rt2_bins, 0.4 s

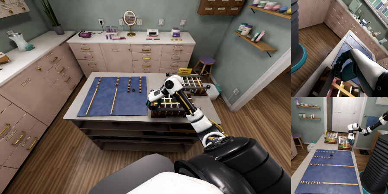R 416 -270 104, 1 2 -100, 34 94 2, 23, tips 15 28 124, 24 67 125, 7 66 125, -10 43 56, -22 42 51. Base. Head -26 48. Camera 63 -39 674, 60 -29 -75, -44 -90 0

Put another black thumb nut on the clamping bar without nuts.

0 128 128 128 128 128 128 167 128 122 129 129 133 128 128 133 128 128 128 129 128 128 129 128 128 128 128 128
